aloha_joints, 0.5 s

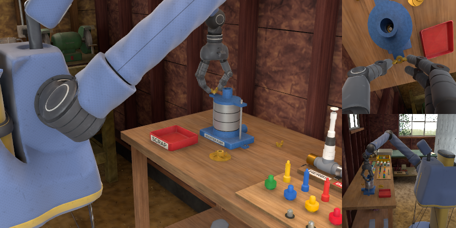R joints 135 21 -119 105 -68 37 11, 713 -44 195, 0 0 -100, -94 34 0, 31, tips 0 -27 176, 15 27 177, -15 26 177. Torso joints 448. Base. Camera -262 -1198 594, 53 79 -32, 83 -56 -2
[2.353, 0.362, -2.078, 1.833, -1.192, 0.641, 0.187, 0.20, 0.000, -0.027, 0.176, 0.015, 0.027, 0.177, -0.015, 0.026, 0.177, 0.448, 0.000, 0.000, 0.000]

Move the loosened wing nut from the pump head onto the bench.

[2.353, 0.362, -2.078, 1.834, -1.192, 0.641, 0.187, 0.07, 0.000, -0.018, 0.173, 0.015, 0.018, 0.175, -0.015, 0.018, 0.176, 0.448, 0.000, 0.000, 0.000]
